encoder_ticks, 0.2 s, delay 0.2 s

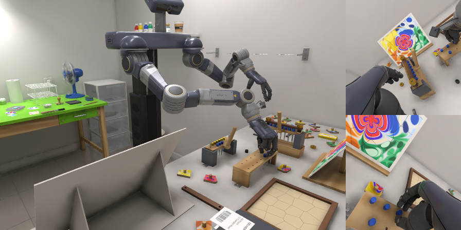R joints 0 66 -77 54 29 -69 69, 638 18 87, 0 0 -100, 99 -15 0, 14, tips 15 32 125, 24 61 125, 6 62 125, -10 41 66, -22 39 60. L joints 67 63 -65 118 51 -92 33, 462 270 249, 0 0 -100, -100 0 0, 96, tips 15 12 123, 21 -106 124, 4 -106 125, -13 -107 122, -28 -104 102. Torso joints 615. Base. Camera 958 -848 509, -67 68 -29, 71 70 -1
2049,2798,1169,2666,2377,1258,2832,14,15,32,125,24,61,125,6,62,125,-10,41,66,-22,39,60,2811,2761,1305,3387,2631,998,2419,96,15,12,123,21,-106,124,4,-106,125,-13,-107,122,-28,-104,102,615,0,0,2048

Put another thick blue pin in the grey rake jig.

2049,2792,1167,2665,2371,1263,2836,14,15,32,125,24,61,125,6,62,125,-10,40,65,-21,39,59,2811,2761,1305,3387,2631,998,2419,96,15,12,123,21,-106,124,4,-106,125,-13,-107,122,-28,-104,102,615,0,0,2048
